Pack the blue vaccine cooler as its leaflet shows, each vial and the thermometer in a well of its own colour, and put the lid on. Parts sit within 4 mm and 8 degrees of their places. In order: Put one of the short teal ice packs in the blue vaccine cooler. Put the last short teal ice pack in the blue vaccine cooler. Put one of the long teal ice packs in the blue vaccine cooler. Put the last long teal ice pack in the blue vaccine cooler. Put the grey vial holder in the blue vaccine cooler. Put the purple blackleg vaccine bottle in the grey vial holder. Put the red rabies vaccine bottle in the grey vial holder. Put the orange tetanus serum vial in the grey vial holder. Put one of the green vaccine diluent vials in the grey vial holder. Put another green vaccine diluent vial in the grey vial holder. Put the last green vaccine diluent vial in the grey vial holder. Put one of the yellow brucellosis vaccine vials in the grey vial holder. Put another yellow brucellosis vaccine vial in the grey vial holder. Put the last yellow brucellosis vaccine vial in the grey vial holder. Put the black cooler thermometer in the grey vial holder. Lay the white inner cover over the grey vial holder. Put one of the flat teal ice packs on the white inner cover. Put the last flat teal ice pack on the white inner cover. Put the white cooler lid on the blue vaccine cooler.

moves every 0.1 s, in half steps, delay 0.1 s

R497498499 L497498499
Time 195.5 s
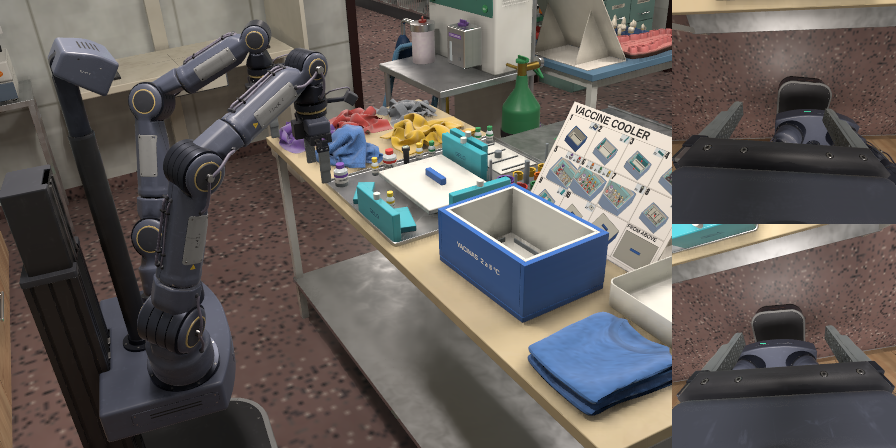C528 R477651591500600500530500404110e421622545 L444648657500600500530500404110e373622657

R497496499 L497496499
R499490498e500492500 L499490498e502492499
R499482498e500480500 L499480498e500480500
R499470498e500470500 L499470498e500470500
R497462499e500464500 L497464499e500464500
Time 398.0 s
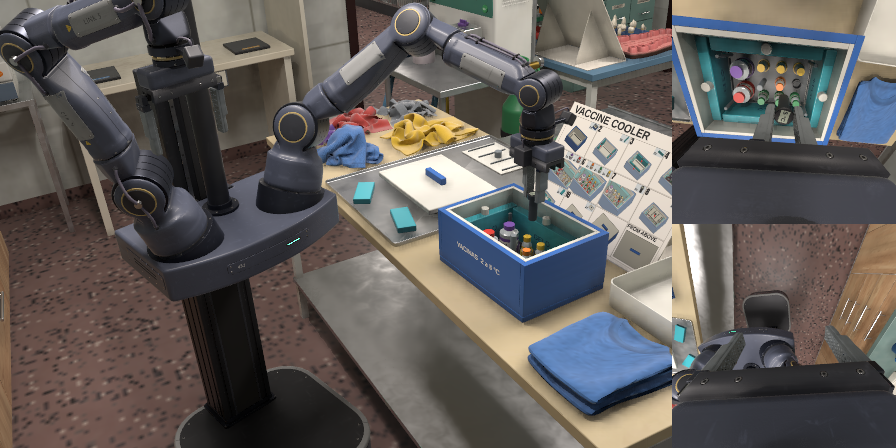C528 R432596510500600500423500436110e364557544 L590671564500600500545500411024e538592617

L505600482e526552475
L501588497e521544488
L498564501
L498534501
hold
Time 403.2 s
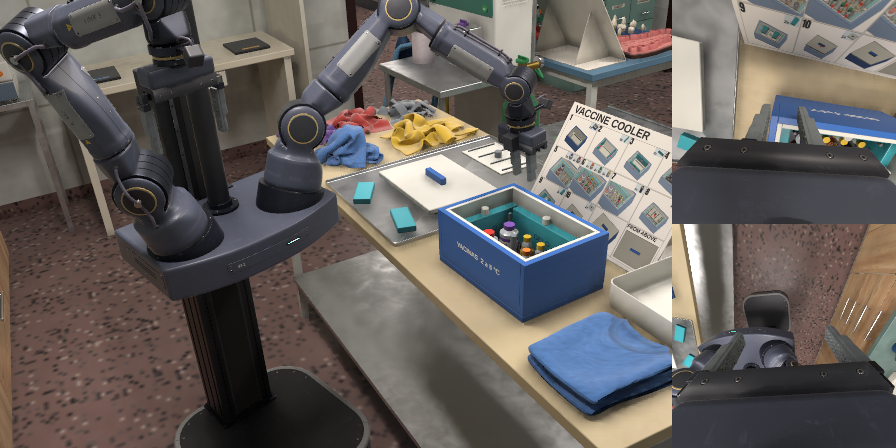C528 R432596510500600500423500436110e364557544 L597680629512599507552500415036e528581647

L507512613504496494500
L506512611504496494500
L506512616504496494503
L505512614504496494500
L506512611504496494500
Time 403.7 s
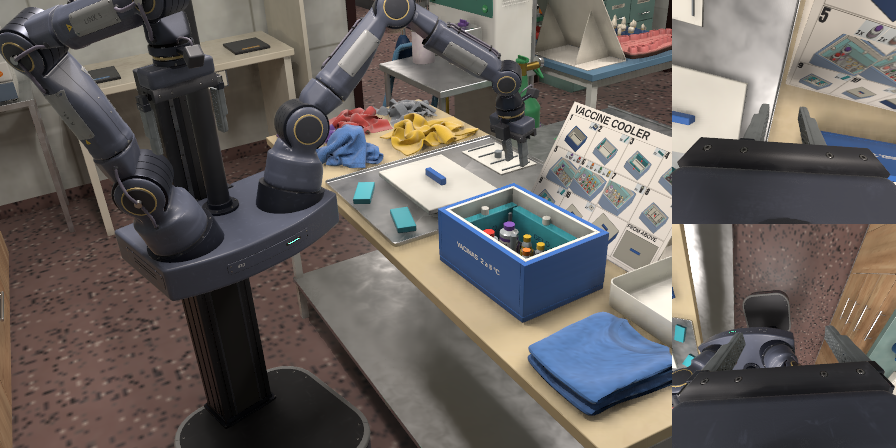C528 R432596510500600500423500436110e364557544 L599684659516598510555500417039e525582656

L507514613504496494500e495522542
L506514611504496494500e496526544
L505512612504496494500e497528543
L505512614504496494500
L507512613506496493500
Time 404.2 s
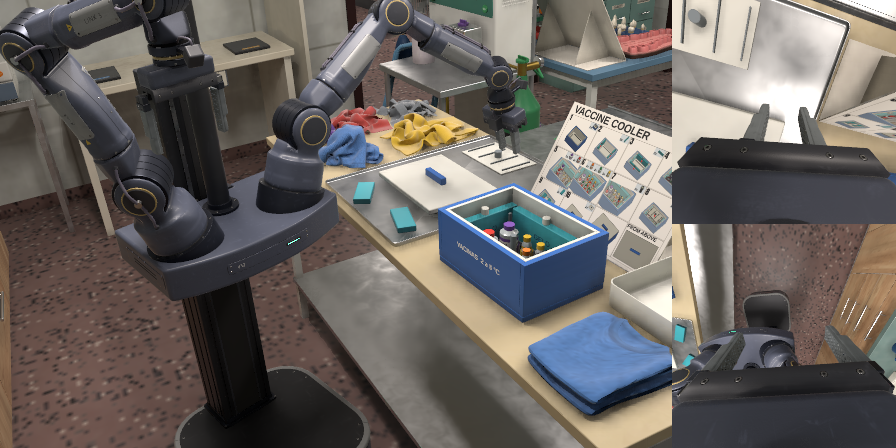C528 R432596510500600500423500436110e364557544 L602688688521597514558499419039e524589667

L506512616506494495500
L505512612505496496500
L505514612504496494500
L508516610504496494500
L508522610504496494500
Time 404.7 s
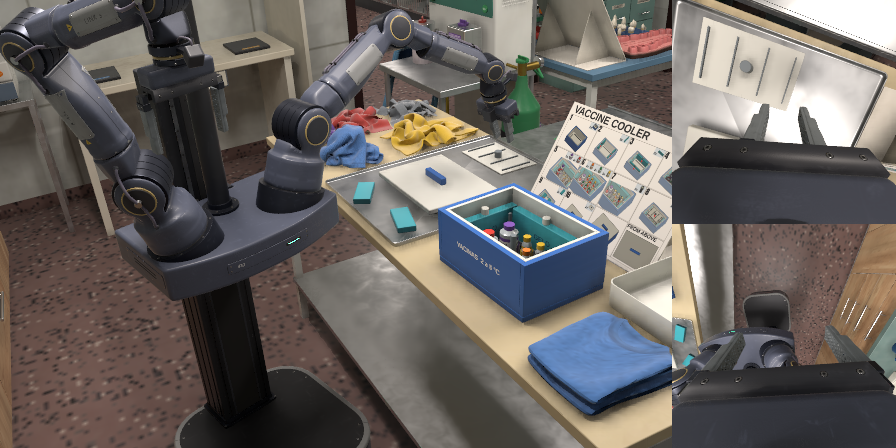C528 R432596510500600500423500436110e364557544 L604693718524595518561500421039e525602677

L507532607504496494500
L504542591505496496500
L502550563505498496500
L501540532
L500518511
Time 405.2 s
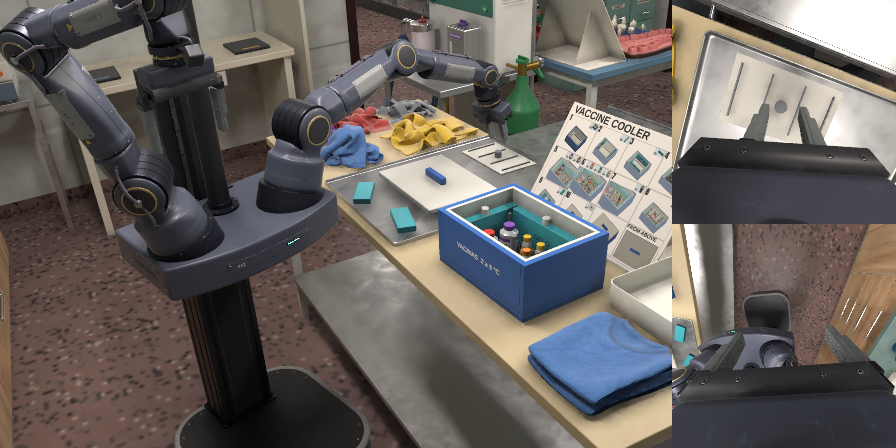C528 R432596510500600500423500436110e364557544 L605703735526594521563500422039e527621684

hold
hold
L497498499
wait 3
L498498496
hold
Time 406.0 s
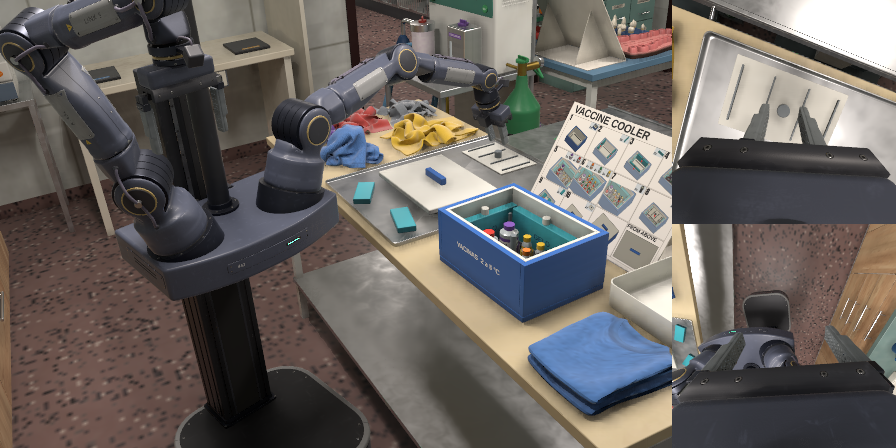C528 R432596510500600500423500436110e364557544 L605703735527594521563500422039e527622684

hold
hold
L496518502
L496538502
L497542499
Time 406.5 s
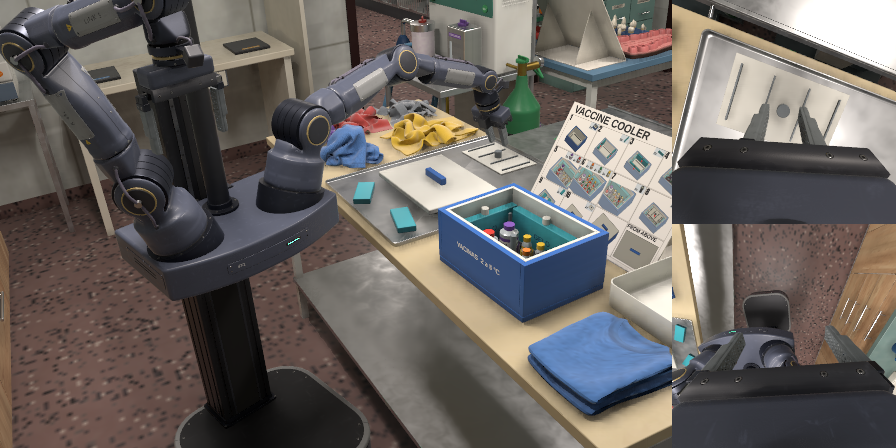C528 R432596510500600500423500436110e364557544 L605707735526594521563500422039e528624684

L500532500
L498526501
L497524499
R497500499 L497512499
hold
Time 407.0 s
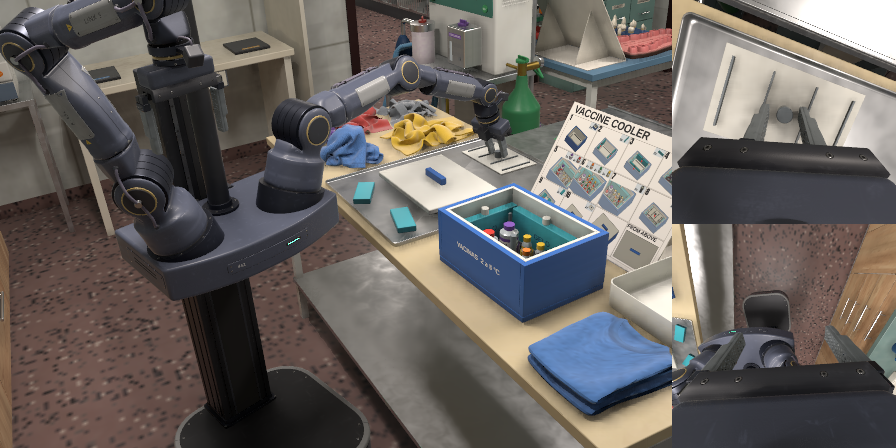C528 R432596510500600500423500436110e364557544 L605715735527594521563500422039e528630684

L497498499
L497498499500498500461
hold
L500498500500500500500
hold
L497498499
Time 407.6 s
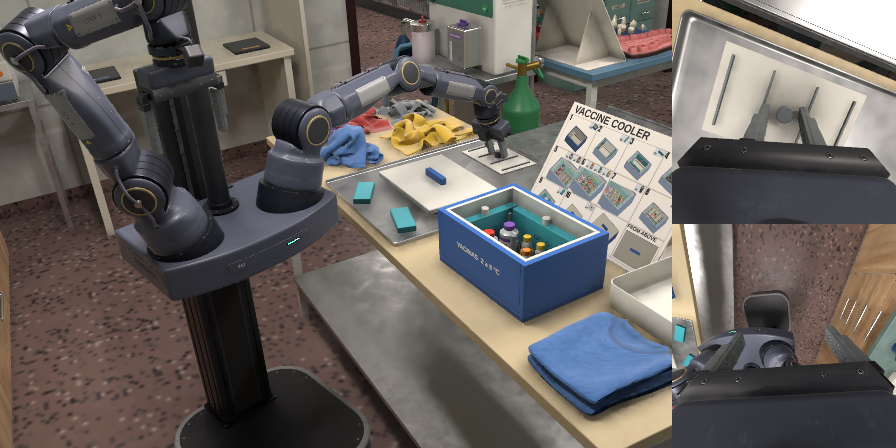C528 R432596510500600500423500436110e364557544 L605715735526594522563500423031e529630683

hold
hold
hold
L497472499
L497442497e486456504
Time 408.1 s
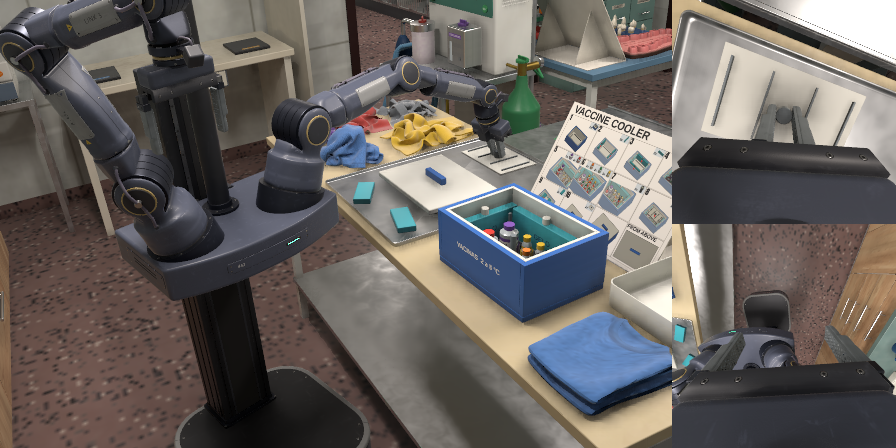C528 R432596510500600500423500436110e364557544 L605713735526594521563500423021e528628684

L483414488
L468404473
L451406454
L438424436
L430444422
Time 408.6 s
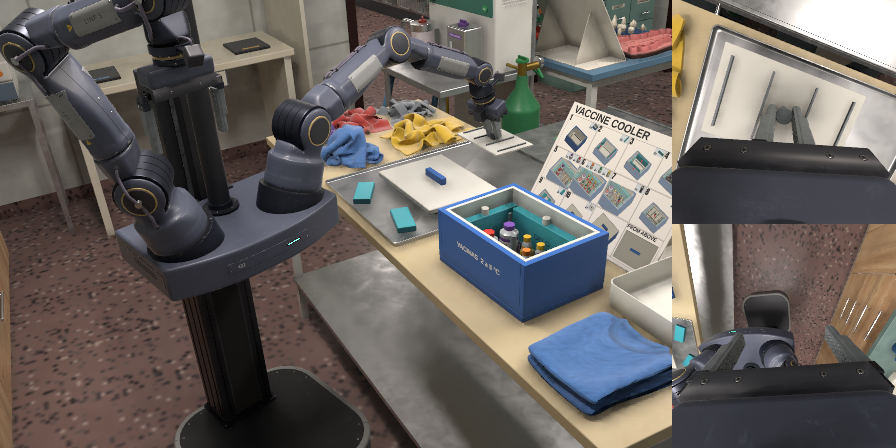C528 R432596510500600500423500436110e365557544 L598693728527594522563500422021e519599681

L431460415
L436470406498498501500
L442476401e471424450
L449480396e476436447
L456482393e481444443
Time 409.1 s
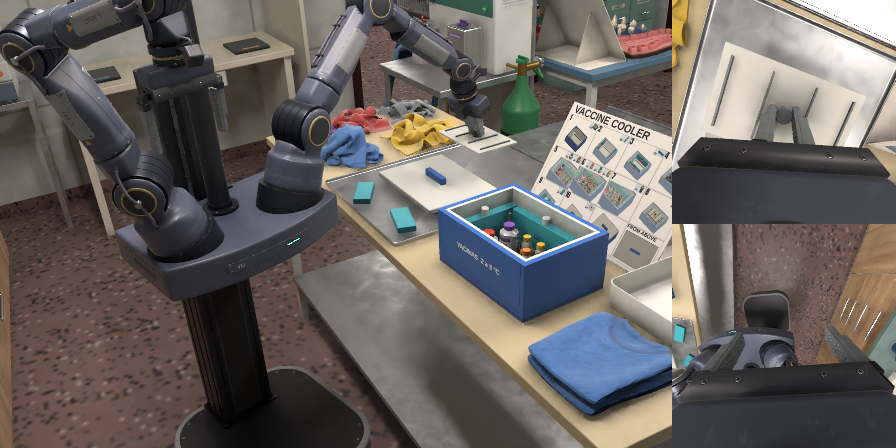C528 R432596510500600500423500436110e365557544 L581684702527594522564500423021e510577668

L466482390e484452441
L473480387500498500500e485458443
L480480388
L487480385
L495480386
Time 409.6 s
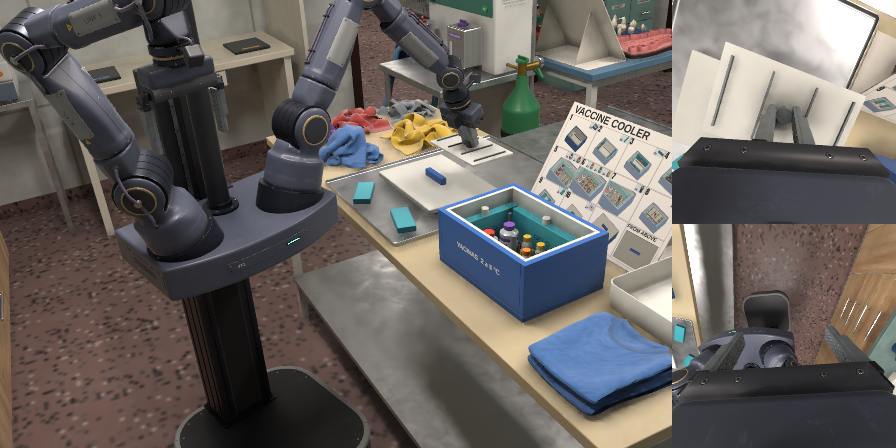C528 R432596510500600500423500436110e365557544 L574679673527594522565500424021e507566654

L499482386
L504480386
L507480385500498500500
L512480387
L515482388
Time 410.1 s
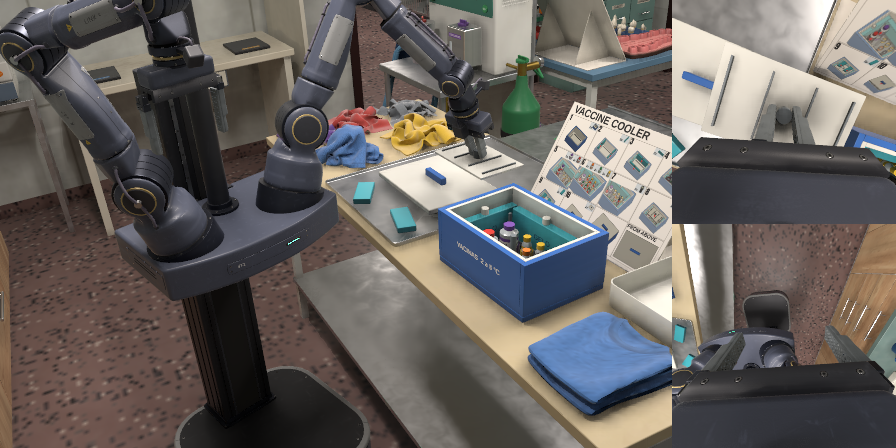C528 R432596510500600500423500436110e364557544 L575675646526594523565500424021e508564647

L514482386e528514485
L515482388
L516482390
L516480385498498501500
L514480386
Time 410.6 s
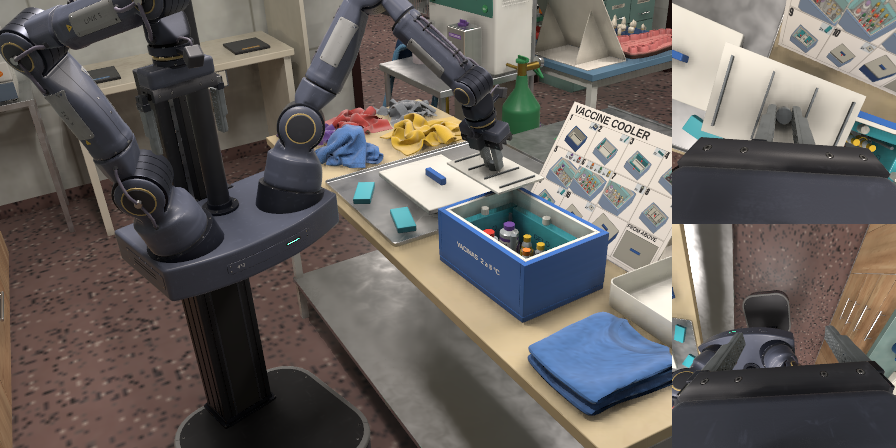C528 R432596510500600500423500436110e365557544 L580670613525594523566500425021e517569640

L513482389
L512488385
L509496388
L504516397e544540443
L499536410499500498500e543544445
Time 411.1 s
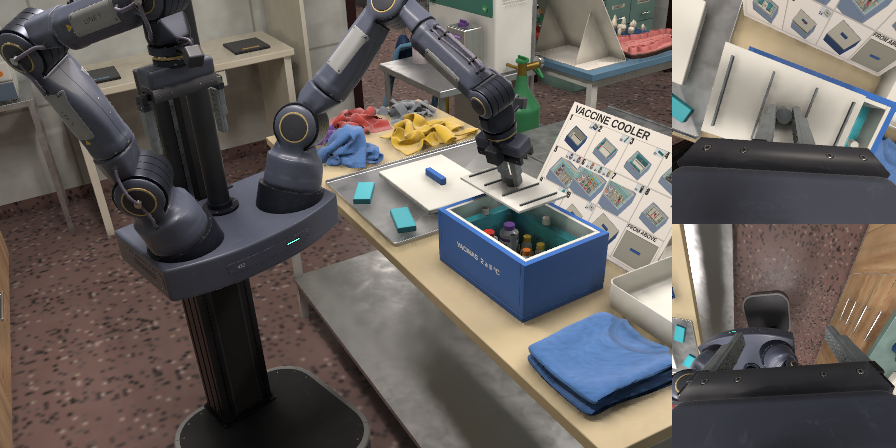C528 R432596510500600500423500436110e364557544 L583669587525594523566500425021e527577626

L498544446
L498538477
L498522496
L497506499500500500500
hold
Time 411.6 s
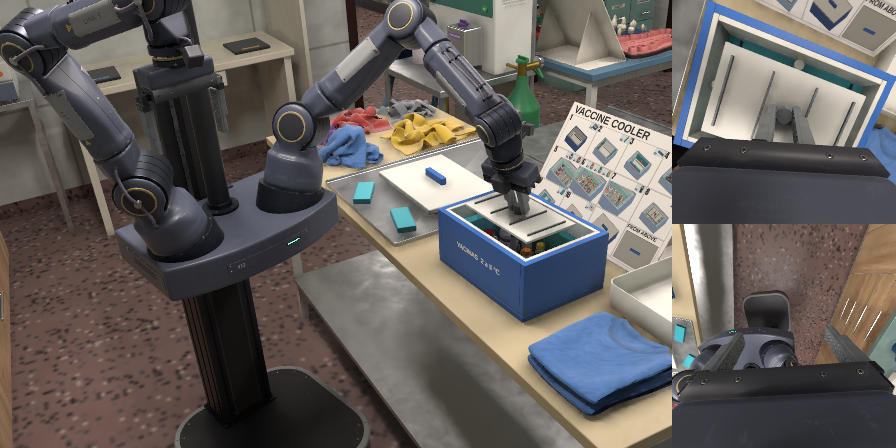C528 R432596510500600500423500436110e364557544 L583678577525594523566500425021e532582620

hold
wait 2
L499498503
L497498503
hold
hold
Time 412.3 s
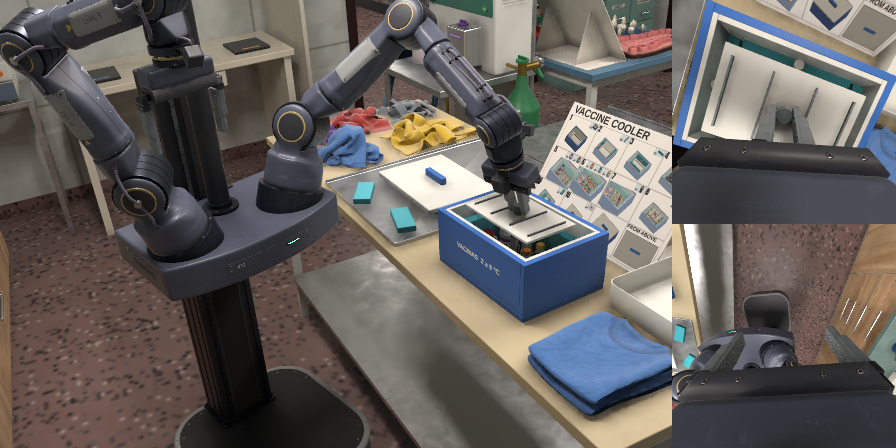C528 R432596510500600500423500436110e364557544 L583678577525594523566500425021e532582620

hold
L501520502
L501540502
L501552502
L500546500
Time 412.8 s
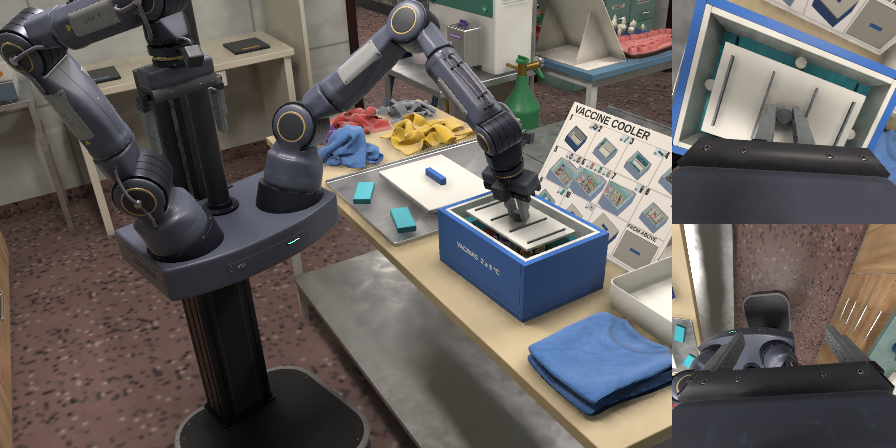C528 R432596510500600500423500436110e364557544 L584684577525594523566500425021e534585619

L498538501
L498526501
L496514502
hold
hold
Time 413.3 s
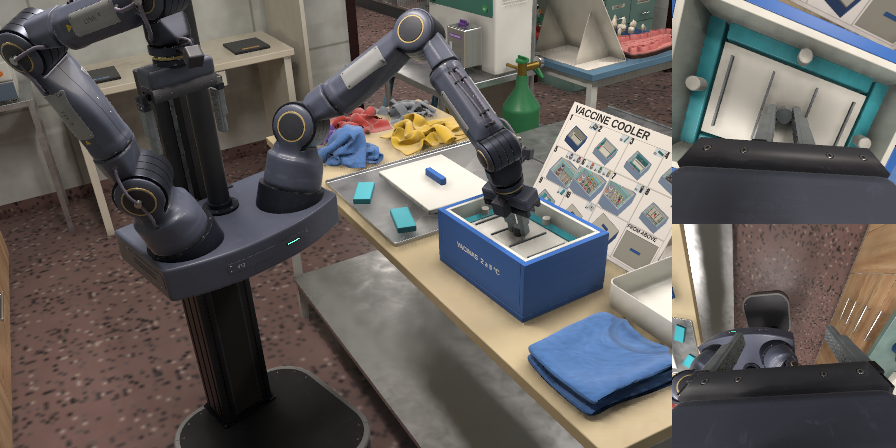C528 R432596510500600500423500436110e364557544 L583691577526594523566500425021e536588617

hold
L498500501500498500515
hold
L498500501500500500500
hold
L498494501
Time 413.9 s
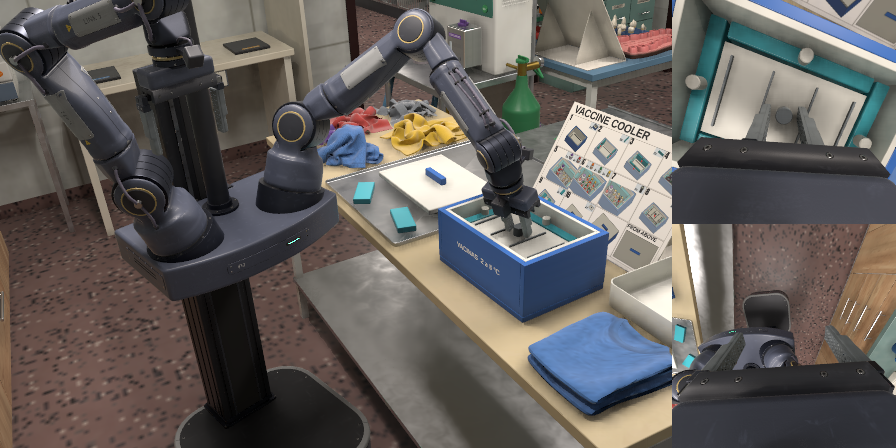C528 R432596510500600500423500436110e364557544 L583691577525594523567500426036e536588617

L498478501
L499460503e491486515
L492440512500498500500
L483428530499496503500
L466436557497492503500
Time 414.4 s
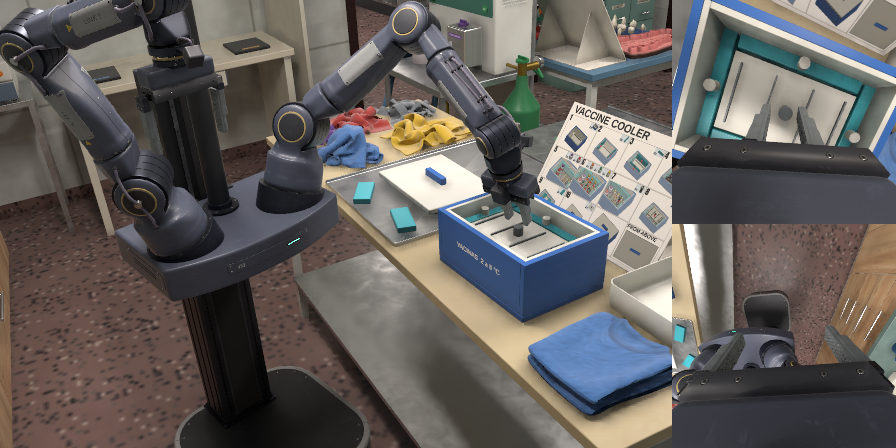C528 R432596510500600500423500436110e364557544 L582680579525594523568500426036e532582622

L454460582495486504500
L446484595494484505500
L442502599494484507500
L439512598494484507500e454468554
L439516598495484504507e452470548
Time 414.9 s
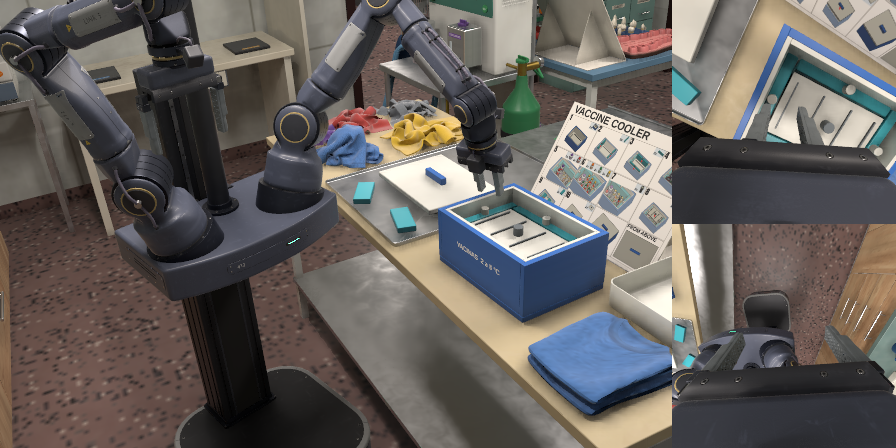C528 R432596510500600500423500436110e364557544 L567677605517596520577500437036e519570636

L436516597494484505500e448470541
L437516594494486505513e449472532
L437516594494486505500
L436516591494484505519
L436516591494484505500
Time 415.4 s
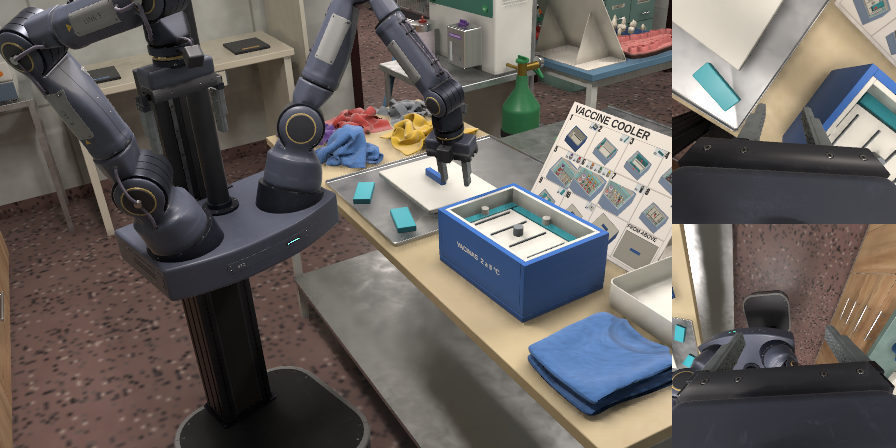C528 R432596510500600500423500436110e365557544 L551681630510598516585500448056e505562645

L434516591495484504506
L432516592495486504500
L429516591493486503504
L432516588493484503500
L428516589493484503500
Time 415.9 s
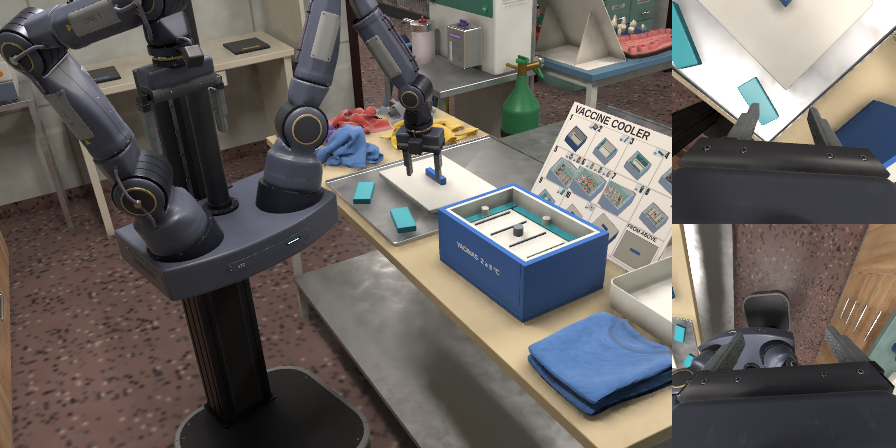C528 R432596510500600500423500436110e365557544 L535686651506599512591500459066e495558646

L429516587493486503500
L429516585493486503500
L427518586493484503500
L429518585495486502500
L427522586495486502500
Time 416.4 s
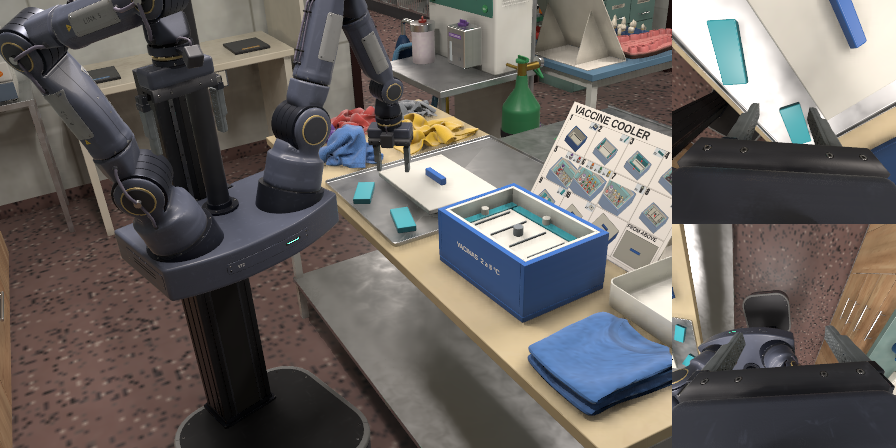C528 R432596510500600500423500436110e365557544 L517690673502600506596500472066e495559650

L425528582493486503500
L430540573492488501500
L434552567494488501500
L455558547498492501500
L474556525
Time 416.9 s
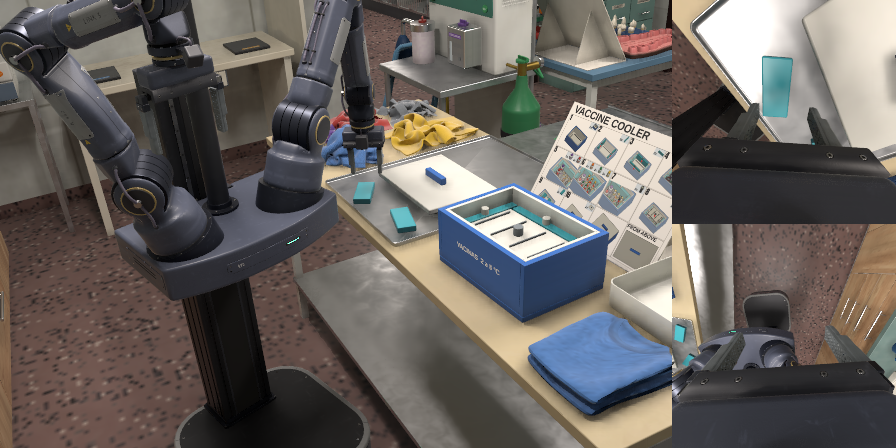C528 R432596510500600500423500436110e365557544 L500703692500600500599500483066e498569667

L491536509500498500500
hold
L500498500500500500500
hold
hold
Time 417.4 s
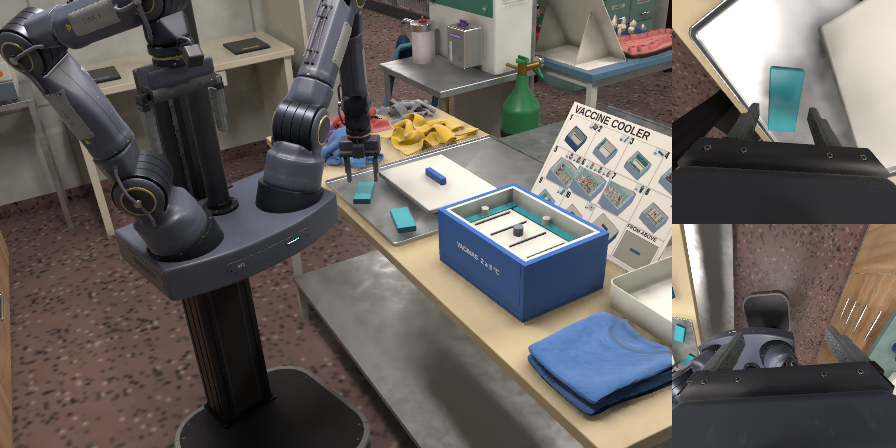C528 R432596510500600500423500436110e364557544 L500706693500600500599500484066e498572672

hold
hold
L499500498
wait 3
L499516498
L498532496
L499538498
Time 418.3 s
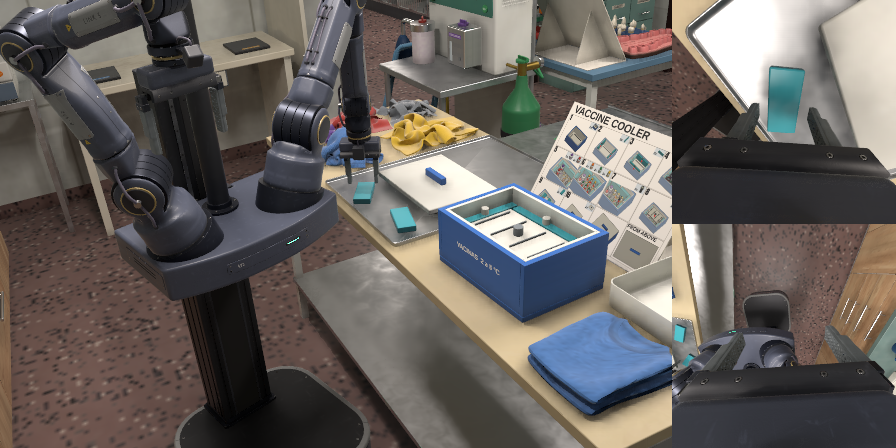C528 R432596510500600500423500436110e364557544 L500710692500600500599500484066e499575675

L500532500
L499526498
L499520498
L500510500
L498504501
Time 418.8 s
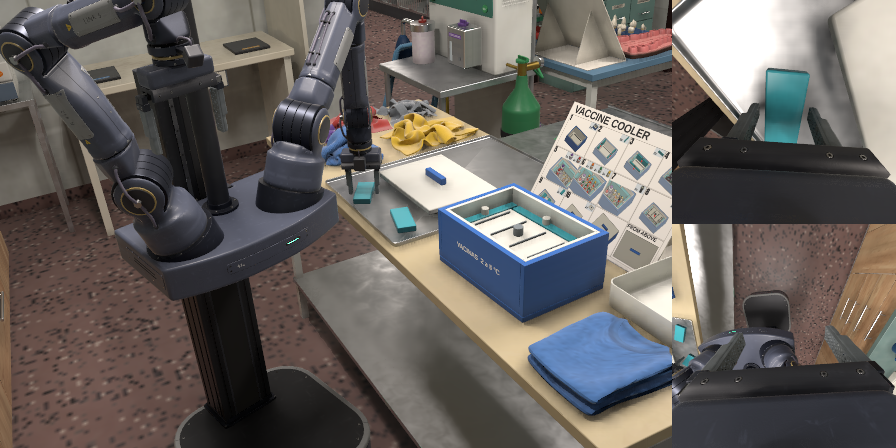C528 R432596510500600500423500436110e364557544 L500716692500600500599500484066e499580681

hold
L498500501500500500460
L499498498500500500460
L499498498500500500460
hold
L500500500500500500460
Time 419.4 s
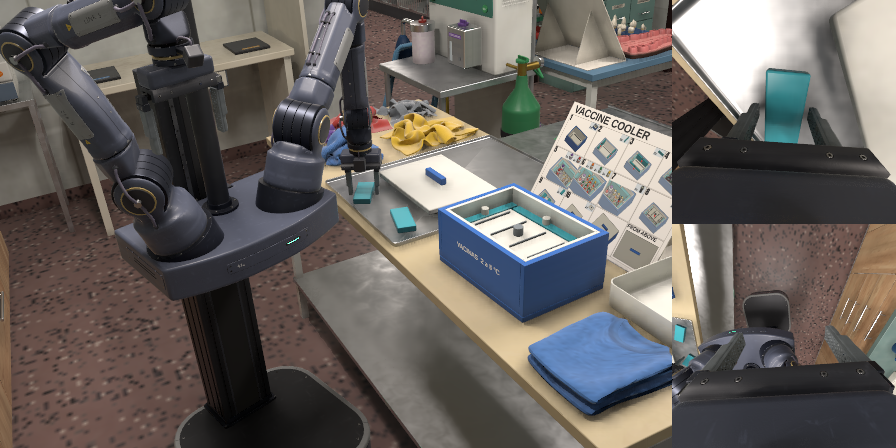C528 R432596510500600500423500436110e364557544 L500716692500600500599500484050e499580681

L500500500500500500460
L500500500500500500490
L500500500500500500490
L498500501500500500490
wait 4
L499474498
L501448497
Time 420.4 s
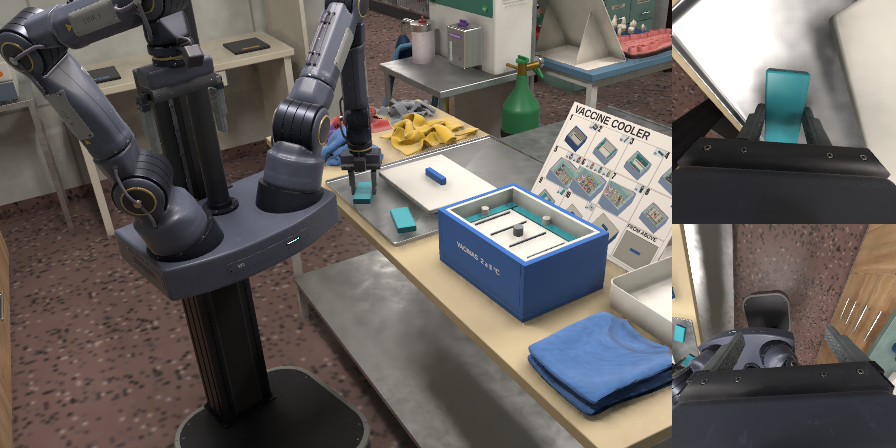C528 R432596510500600500423500436110e364557544 L500715692500600500599500484049e499579680

L508420490500504500500
L518406477500506500500
L534408458500508500500
L549424443500512500500
L559442432500516500500
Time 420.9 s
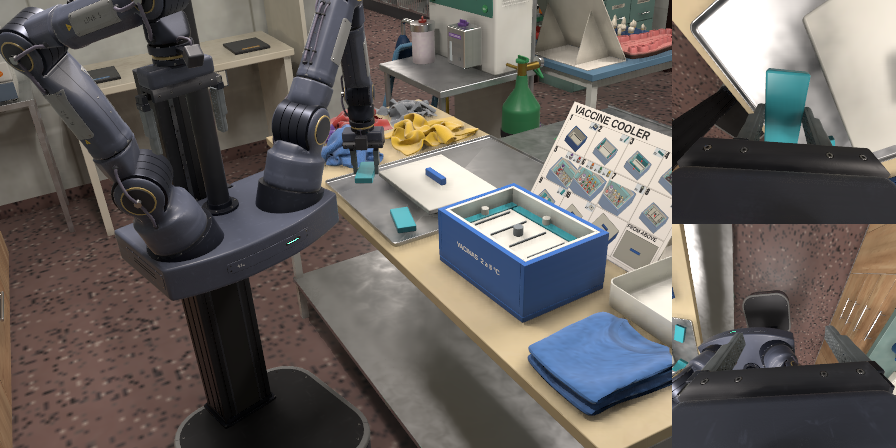C528 R432596510500600500423500436110e364557544 L505695686500600500598500479049e497562656

L564458423498518501500
L568468417498518501500
L570476416500518500500
L570480416499518498500
L571480413499518498500
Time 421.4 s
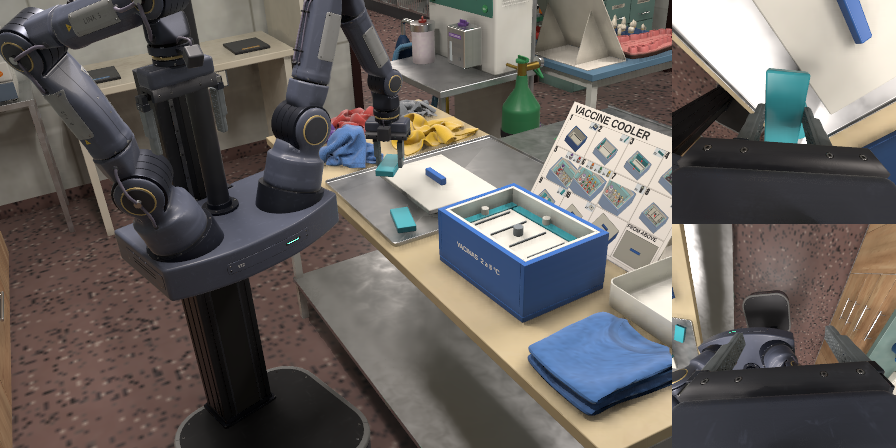C528 R432596510500600500423500436110e364557544 L523685665500600501593501463049e492557646

L566480413499518498500
L567480410500520500500
L565480411498518501500
L567480410498518501500
L563480412497518499500
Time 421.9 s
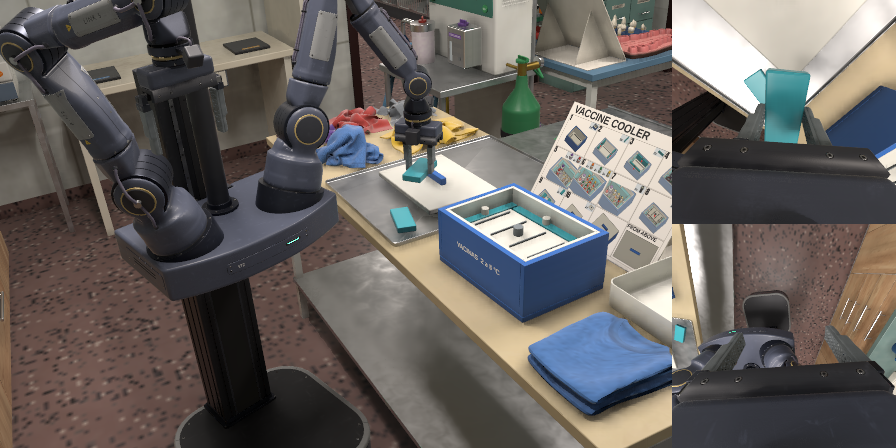C528 R432596510500600500423500436110e364557544 L540680642500600500586501448049e496559646

L563480410499520498500
L561480411499520498500
L560480409500518500500
L560480409500518500500e552528494
L559478407500520500500
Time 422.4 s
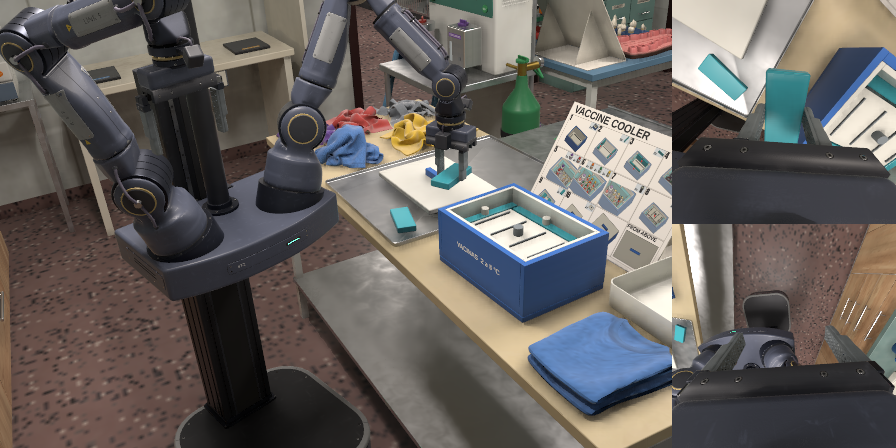C528 R432596510500600500423500436110e364557544 L558675616500600501574501433049e508564645

L558478410499518498500
L555478409497518499500
L556480406497520499500
L556480405500520500500
L554482405500518500500
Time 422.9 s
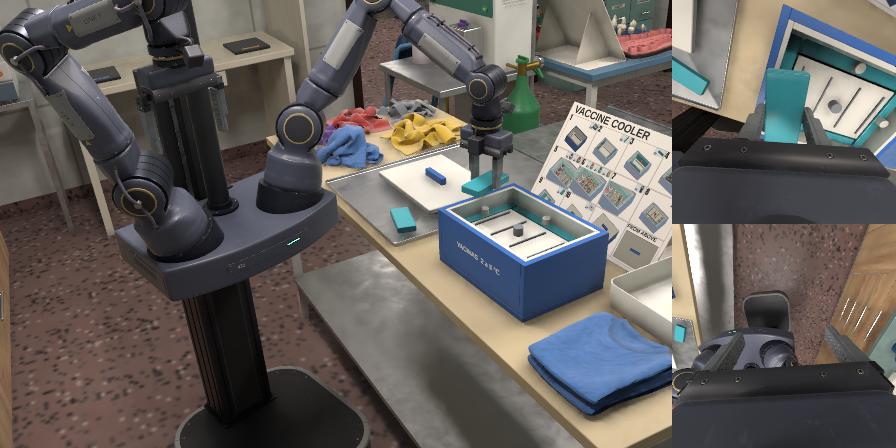C528 R432596510500600500423500436110e365557544 L572671594500600500563500422049e522573637

L554484405499518498500e557548450
L552496406499518498500
L549512410499518498500
L541542420499516498500
L533568437499514498500
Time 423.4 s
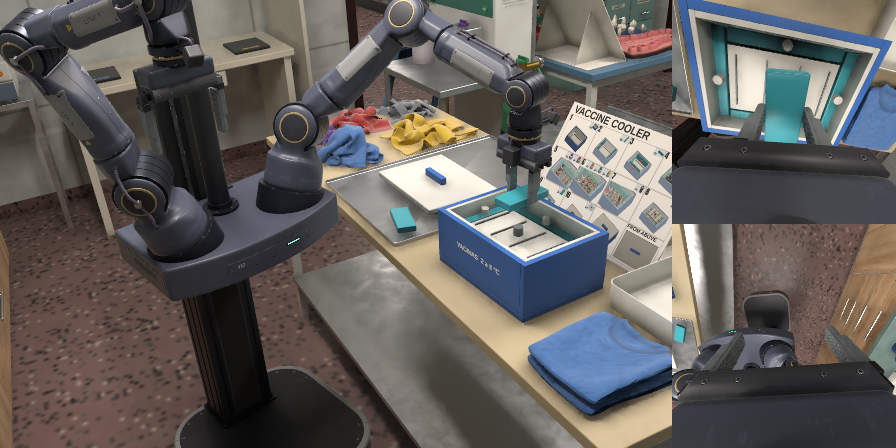C528 R432596510500600500423500436110e364557544 L586670569499600500549500413049e536587621

L519576465
L507566486
L499538498
hold
hold
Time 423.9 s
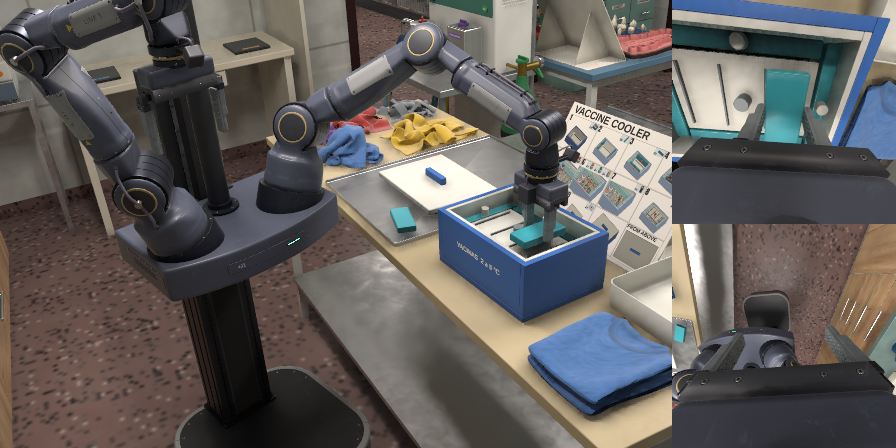C528 R432596510500600500423500436110e364557544 L590686562500600500545500411049e541596616

hold
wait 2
L497498503
L497496503
hold
hold
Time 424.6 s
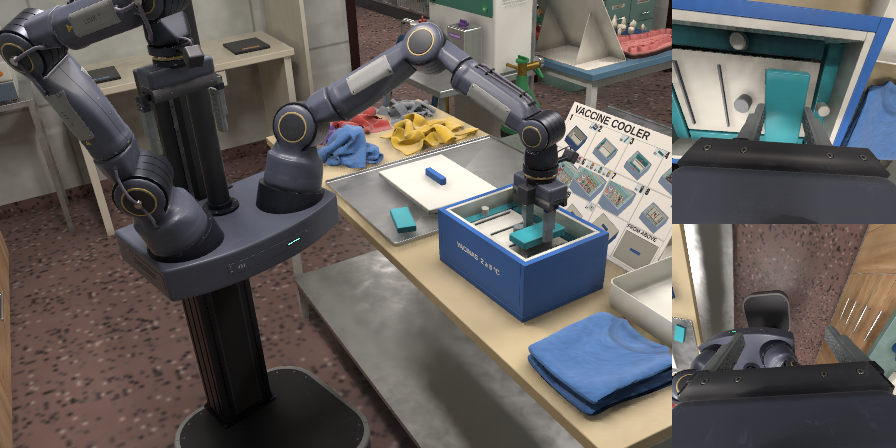C528 R432596510500600500423500436110e364557544 L590686563500600500545500411049e541596616

hold
L498506501
L498512501
L498516501
L498514501e507514501
L498514501
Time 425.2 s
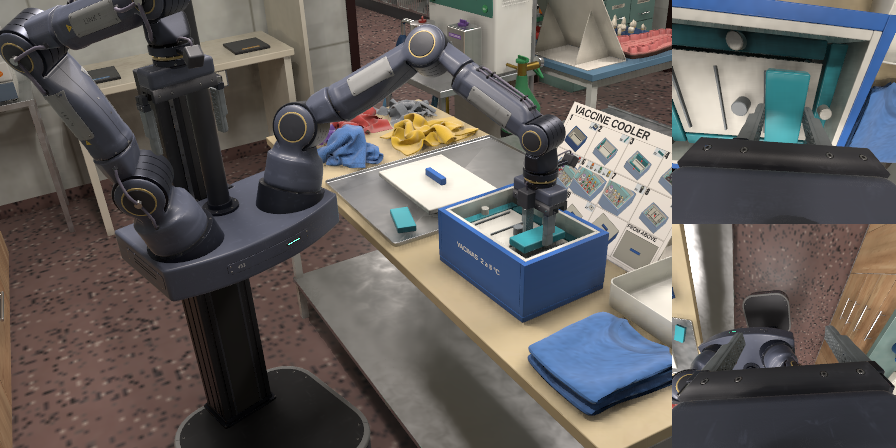C528 R432596510500600500423500436110e364557544 L590689563500600500545500411049e541597616

L498514501
hold
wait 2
L498500501500500500515
L498500501500500500510
hold
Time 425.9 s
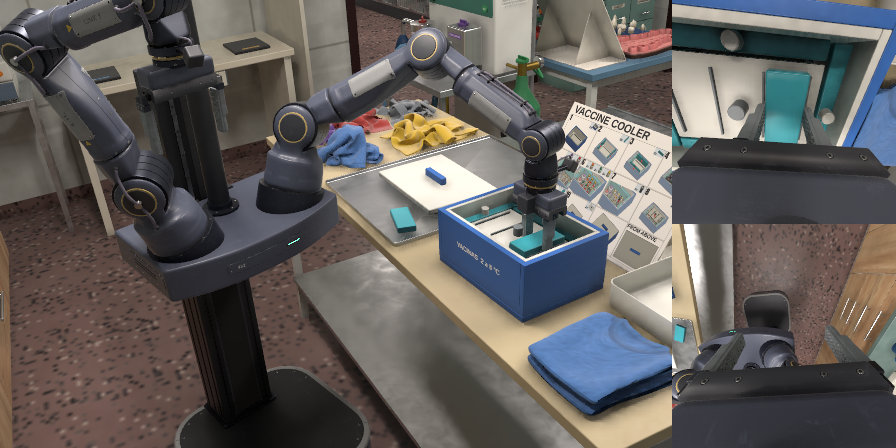C528 R432596510500600500423500436110e364557544 L590691563500600500545500411052e542599616

hold
hold
hold
L498486501
L498468501
L491450509500498500500
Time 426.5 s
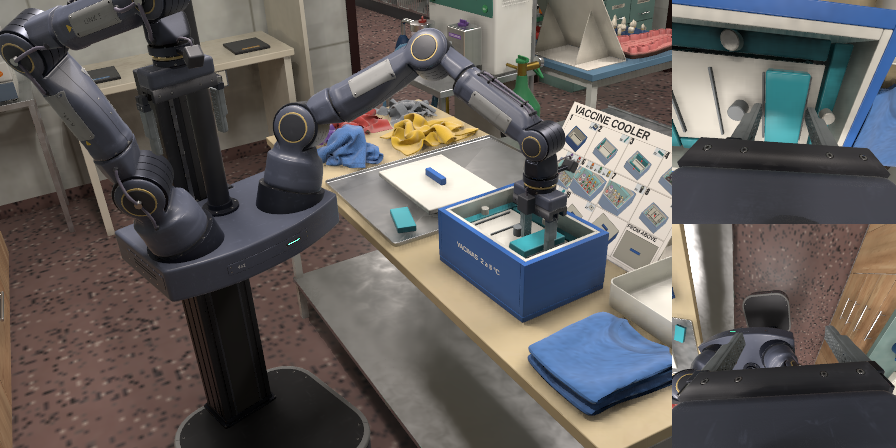C528 R432596510500600500423500436110e364557544 L590689563500600500545500411059e541597616

L478436525500490500500
L461440549500480500500
L443458572500470500500
L430478589500464500500e451432566
L426494593500462500500
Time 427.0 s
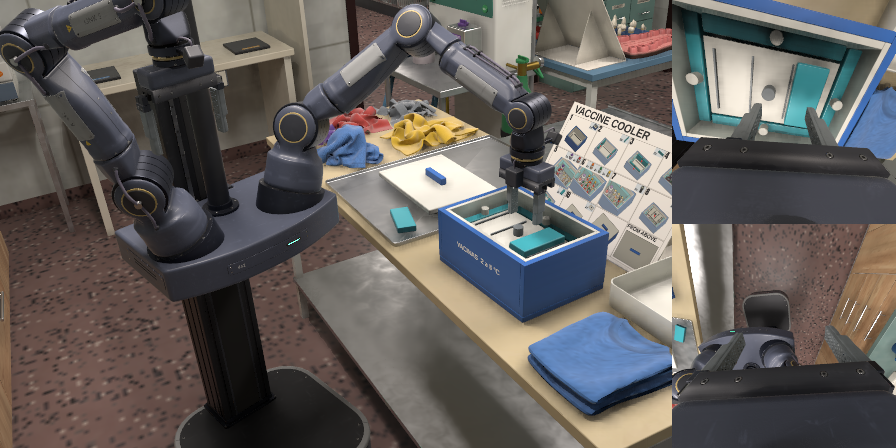C528 R432596510500600500423500436110e364557544 L581677574500600500559500419059e532581628

L426502593501462502503
L427504590501462502500
L427506592500462500504
L426506593500462500500
L428506589501462502506
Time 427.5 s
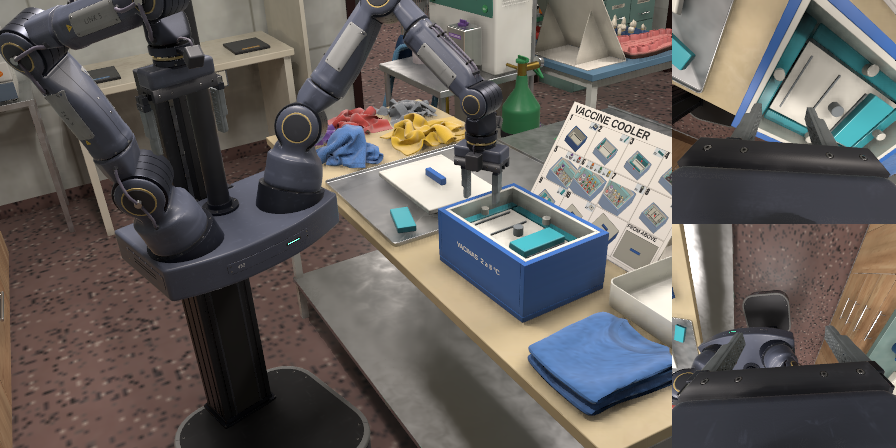C528 R432596510500600500423500436110e364557544 L562678598501600500583499444062e515568639

L427506592501462502500
L427506590500462500500
L426506593500462500500
L427508590500462500500
L427510592501462502500
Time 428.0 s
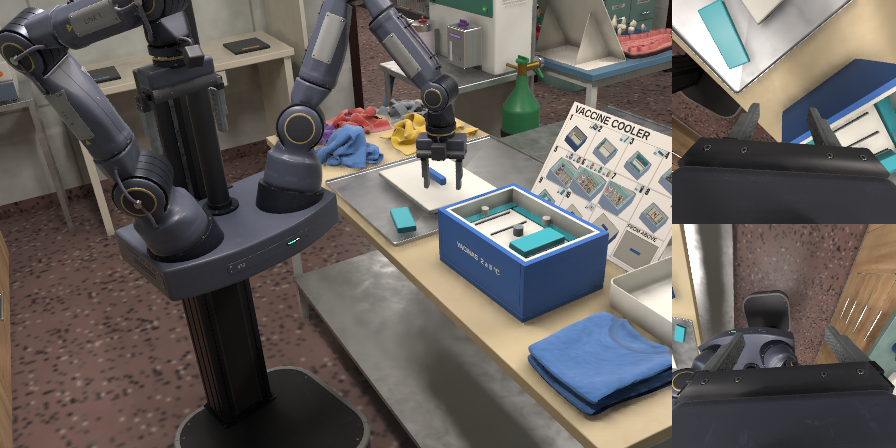C528 R432596510500600500423500436110e365557544 L544680622501600500597499476065e499559644

L429520591501464502500
L433536585500466500500
L441558573500470500500
L454580558500476500500
L471590537501484502500e591550527
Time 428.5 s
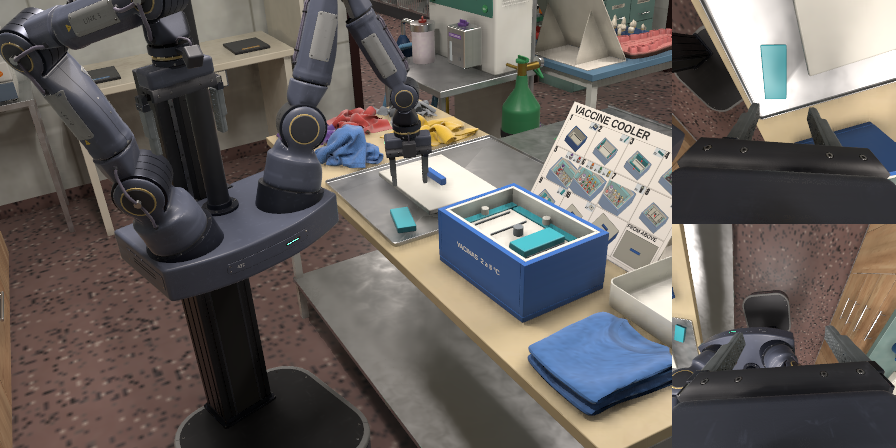C528 R432596510500600500423500436110e365557544 L526693644500600499600500508065e500561647

L484586518
L494564507
L498528501
hold
hold
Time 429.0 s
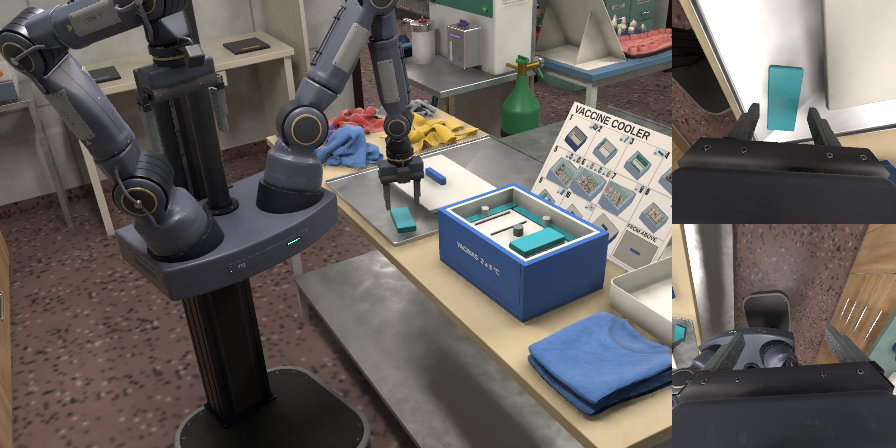C528 R432596510500600500423500436110e365557544 L524706647500600500599500511065e515570649

hold
L498516501
L496532502
L496538502500498500500
L498532501
